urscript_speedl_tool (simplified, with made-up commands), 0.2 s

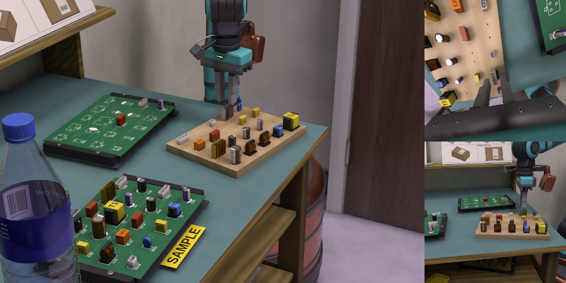R 22 666 1487, 0 100 0, -81 0 58, 22. Camera 1582, -1 46 89, 100 2 0

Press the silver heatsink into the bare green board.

speedl(in_tool([-0.002, 0.002, 0.025, 0.00, 0.00, 0.00]), a=5)
rq_move(204)
